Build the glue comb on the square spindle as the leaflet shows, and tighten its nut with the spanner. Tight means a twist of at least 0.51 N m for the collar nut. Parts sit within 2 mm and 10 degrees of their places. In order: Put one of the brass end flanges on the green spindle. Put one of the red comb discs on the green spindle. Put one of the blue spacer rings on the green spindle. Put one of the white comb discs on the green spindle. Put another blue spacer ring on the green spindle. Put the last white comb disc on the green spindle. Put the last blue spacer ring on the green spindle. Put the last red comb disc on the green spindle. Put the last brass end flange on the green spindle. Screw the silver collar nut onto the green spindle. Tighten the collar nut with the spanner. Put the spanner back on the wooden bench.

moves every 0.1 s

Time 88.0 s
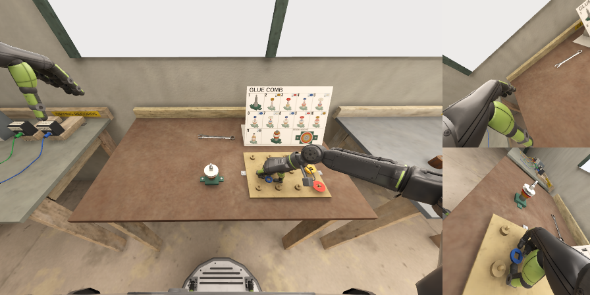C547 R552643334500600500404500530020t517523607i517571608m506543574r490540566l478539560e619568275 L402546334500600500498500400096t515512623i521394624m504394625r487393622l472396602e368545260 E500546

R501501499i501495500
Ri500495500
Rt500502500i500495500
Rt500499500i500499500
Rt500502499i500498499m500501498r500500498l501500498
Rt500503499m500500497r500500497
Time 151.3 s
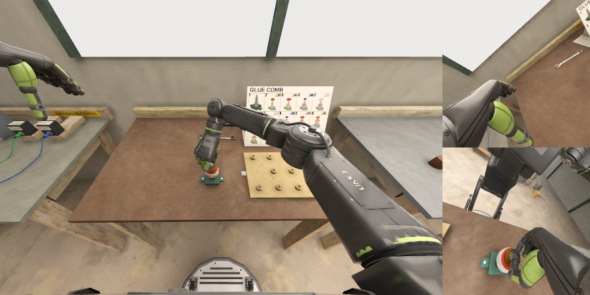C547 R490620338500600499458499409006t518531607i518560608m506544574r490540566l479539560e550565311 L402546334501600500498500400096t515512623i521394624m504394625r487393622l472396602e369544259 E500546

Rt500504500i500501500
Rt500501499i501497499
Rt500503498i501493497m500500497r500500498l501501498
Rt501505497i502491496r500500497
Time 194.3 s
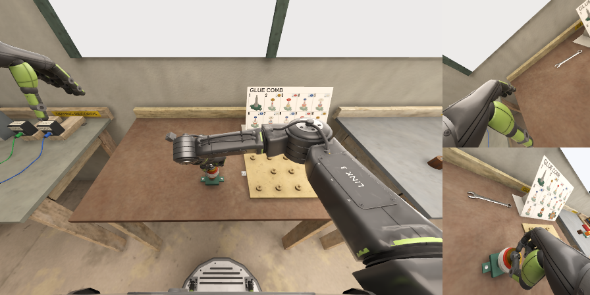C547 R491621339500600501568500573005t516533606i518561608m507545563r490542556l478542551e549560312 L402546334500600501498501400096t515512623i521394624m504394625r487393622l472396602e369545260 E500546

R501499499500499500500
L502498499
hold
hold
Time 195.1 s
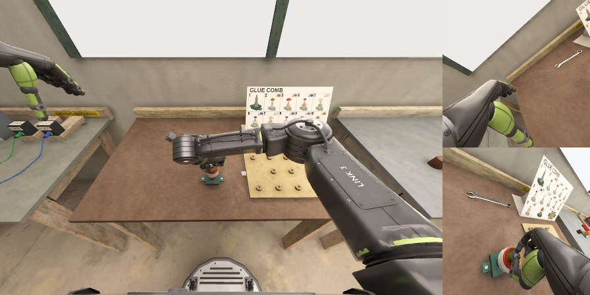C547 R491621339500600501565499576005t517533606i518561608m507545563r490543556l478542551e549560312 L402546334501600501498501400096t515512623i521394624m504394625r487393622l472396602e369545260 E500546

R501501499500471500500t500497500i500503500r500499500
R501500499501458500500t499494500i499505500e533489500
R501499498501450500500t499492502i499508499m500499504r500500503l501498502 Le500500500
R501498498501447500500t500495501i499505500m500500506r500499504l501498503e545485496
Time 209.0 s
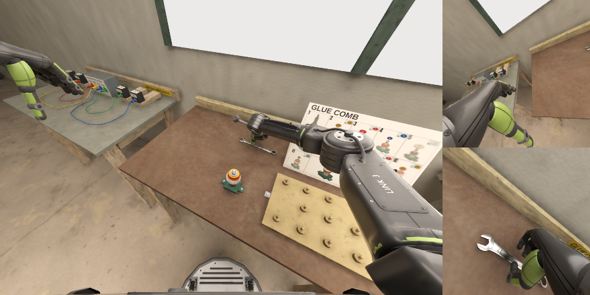C547 R547639391500600500555500584017t517525606i517570608m507543574r490540566l478539560e574567308 L402545333501600500498500400096t515512623i521394624m504394625r487393622l472396602e369545260 E500546

R500499499500500500500
hold
hold
R502502498
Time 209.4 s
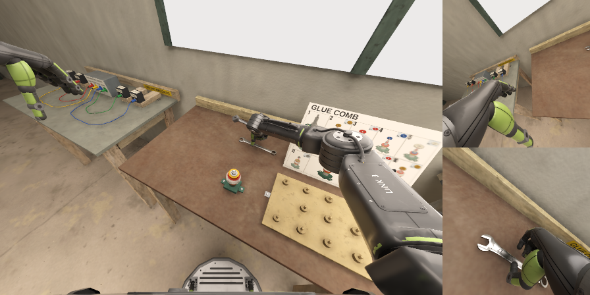C547 R546639391500600500555500584017t517525606i517570608m507543574r490540566l478539560e573567308 L402545333501600500498500400096t515512623i521394624m504394625r487393622l472396602e369545260 E500546

R503506498
R504511497499500501500
R503513497
R502512498
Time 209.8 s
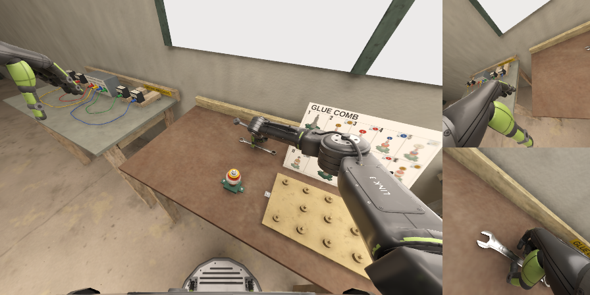C547 R547644390499600499555501584017t517525606i517570608m507543574r490540566l478539560e573569308 L402545333500600500498500400096t515512623i521394624m504394625r487393622l472396602e369545260 E500546

R501508498
R501503499500500500500
hold
hold
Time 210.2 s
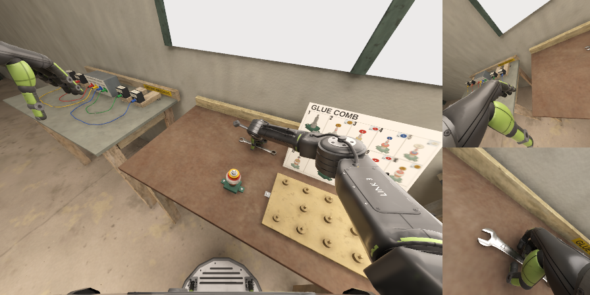C547 R547646390499600499555501584017t517525606i517569608m507543574r490540566l478539560e572571308 L402545334501600500498500400096t515512623i521394624m504394625r487393622l472396602e369545260 E500546

hold
hold
hold
R501500498
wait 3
Rt500505500i500495500
Rt501505500
Ri501495500
R501500499i500495501
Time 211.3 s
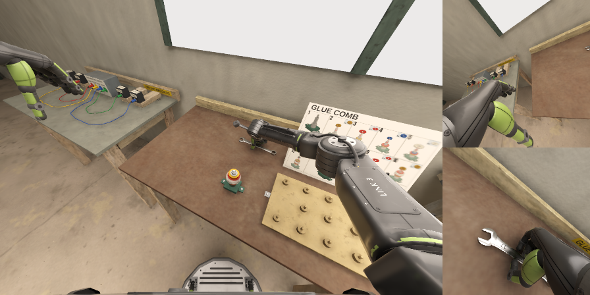C547 R547646390499600499555501584010t518529607i518565607m507543574r490540566l478539560e573571308 L402545334500600500498500400096t515512623i521394624m504394625r487393622l472396602e369545260 E500546

Rt500501500
Rt500502500i501495500
Rt500503500i501495500
Rt500501500i500499500
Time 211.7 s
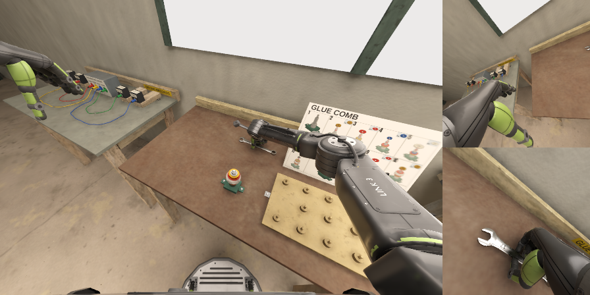C547 R547646391499600499555501584006t518530607i518560608m507543574r490540566l478539560e572571308 L402545334500600501498501400096t515512623i521394624m504394625r487393622l472396602e369545260 E500546

Rt500502499i500498499m500500499r500500499l500500499
Rt500503498i500497498m500500497r500500497l501500497
hold
Rt500503499i501495499m500500497r500500497l501501497
Rt500503499m500500497r500500497
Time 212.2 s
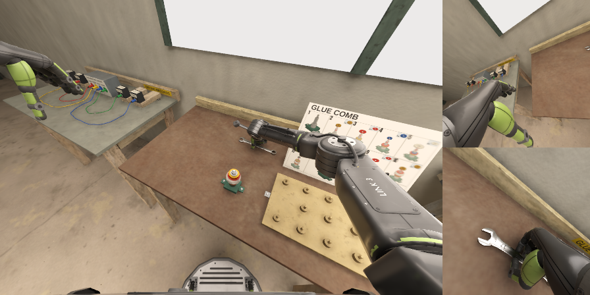C547 R547646391499600499555501584005t518532606i518560607m507543570r490540563l479539556e572571308 L402545334501600500498500400096t515512623i521394624m504394625r487393622l472396602e369545260 E500546

Rm500500497r500500497l500500498
Rm500500497r500500497l500500498
R501498498
R501493498m500501498r500501498l500501498
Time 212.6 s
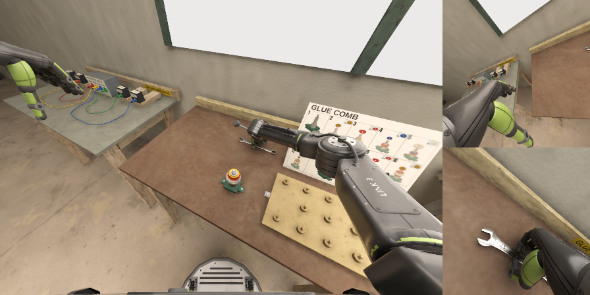C547 R547646390499600499555501584005t518532607i518560608m507543567r490540560l479540554e573571308 L402545334501600500498500400096t515512623i521394624m504394625r487393622l472396602e369545260 E500546

R501484499
R500475499500499501500
R497465496499498501500m500500499r500501499
R494456493498496501500
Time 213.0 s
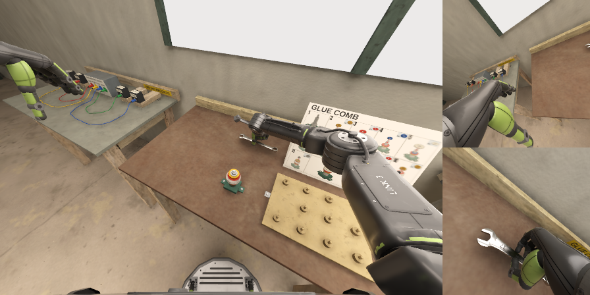C547 R547637389498600498554503584005t518532607i518560608m507544565r490541558l478541552e576566307 L402545333500600500498500400096t515512623i521394624m504394625r487393622l472396602e369545259 E500546

R489450491498495501500e508472501
R484450487497495501500
R478456481497494501500
R471466474497494501500
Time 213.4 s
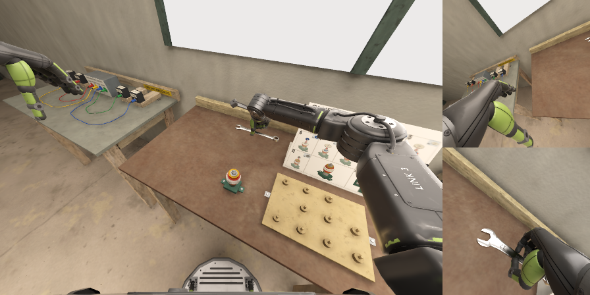C547 R539616384497600494547506588005t518532607i518560608m507544565r490542558l478541552e580555307 L402545333501600500498500400096t515512623i521394624m504394625r487393622l472396602e369545260 E500546

R473475465496494501500
R483483455496494502500e515487494
R496490449496494502500
R506495447497494501500
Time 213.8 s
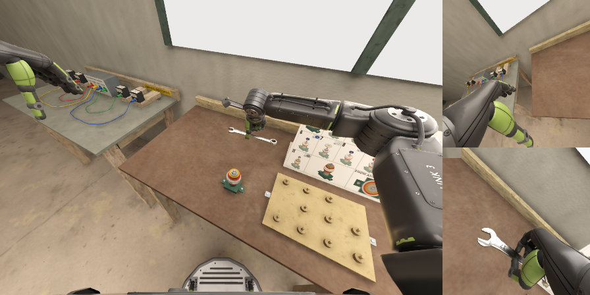C547 R531608366496599489538512592005t518532607i518560608m507544565r490542558l478541552e587549304 L402545333501600500498500400096t515512623i521394624m504394625r487393622l472396602e369544260 E500546

R511498446497494501500
R514500447496494502500e532497481
R514503448496495502500 L501499499
R514507447496495501500
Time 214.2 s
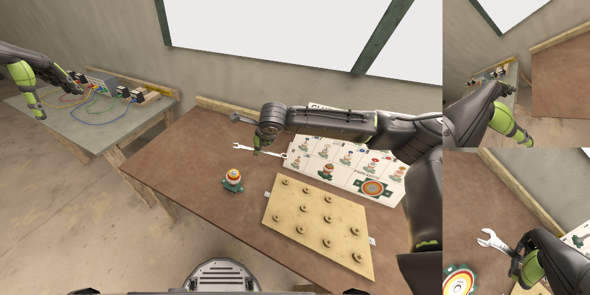C547 R535609344495599485530516594005t518532607i518560608m507544565r490542558l478541552e600549296 L402545334501600501498501400096t515512623i521394624m504394625r487393622l472396602e368545260 E500546

R514512451496495501500
R512514460497496501500
R508516471498497501500
R504514485
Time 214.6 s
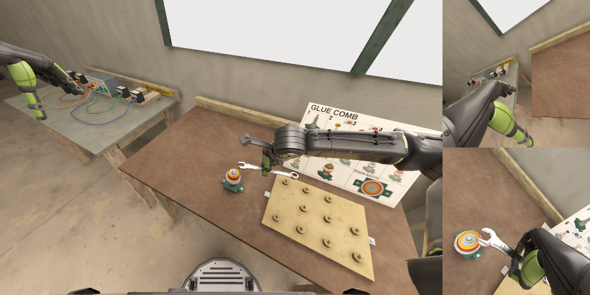C547 R539615326495598481524520595005t518532607i518560609m507544565r490542558l478541552e609552289 L402545334501600501498501400096t515512623i521394624m504394625r487393622l472396602e368545260 E500546

R502510494
R501504499499500500500
hold
hold
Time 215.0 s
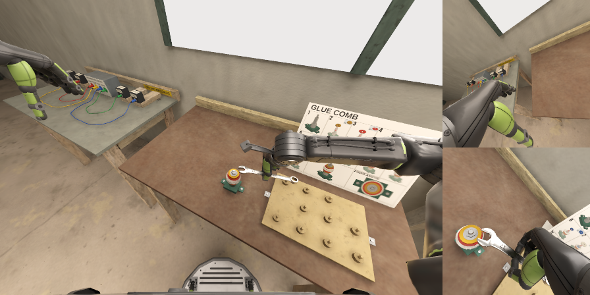C547 R540618325495598480524521595005t518532607i518560609m507544565r490542558l478541552e609554288 L402545334500600500498500400096t515512623i521394624m504394625r487393622l472396602e369545260 E500546

hold
R500500499503500499500
R499502499506501499500e497499503
R498505498509502498500
